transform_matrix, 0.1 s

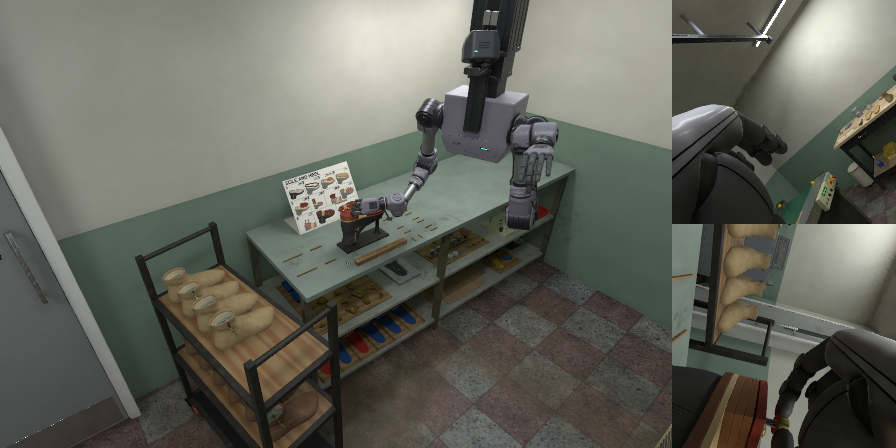R 323 -448 222, 8 -95 -31, 97 1 23, 2, tips 15 32 108, 22 55 110, 5 44 64, -12 42 57, -28 39 52. L 513 339 673, 63 20 -75, -77 -1 -64, 96, tips 15 12 123, 26 -105 124, 5 -106 125, -16 -106 122, -40 -102 103. Base. Camera 1676 587 1232, -65 -54 -54, -63 78 -3
right matrix: 0.217 0.972 0.085 0.323 0.321 0.011 -0.947 -0.448 -0.922 0.233 -0.309 0.222; gripper: 0.002; thumb: 0.015 0.032 0.108; index: 0.022 0.055 0.110; middle: 0.005 0.044 0.064; ring: -0.012 0.042 0.057; little: -0.028 0.039 0.052
left matrix: 0.140 -0.767 0.626 0.513 -0.979 -0.012 0.205 0.339 -0.150 -0.641 -0.752 0.673; gripper: 0.096; thumb: 0.015 0.012 0.123; index: 0.026 -0.105 0.124; middle: 0.005 -0.106 0.125; ring: -0.016 -0.106 0.122; little: -0.040 -0.102 0.103
base: 0.000 0.000 0.000

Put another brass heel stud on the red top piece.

right matrix: 0.218 0.972 0.085 0.323 0.321 0.011 -0.947 -0.448 -0.922 0.233 -0.309 0.222; index: 0.022 0.056 0.109; middle: 0.005 0.045 0.064; little: -0.027 0.039 0.053
left matrix: 0.140 -0.767 0.626 0.513 -0.979 -0.012 0.204 0.339 -0.150 -0.641 -0.752 0.673
